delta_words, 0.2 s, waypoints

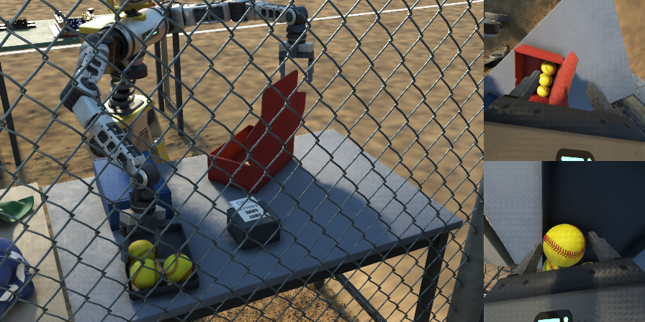R -259 884 1128, -8 96 -26, 75 23 62, 89. L 192 631 1785, 4 99 -12, 91 -9 -41, 90. Base. Camera 926, 0 47 88, 100 0 0

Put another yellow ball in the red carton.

R up 1 close 26 L right 0 B500500500
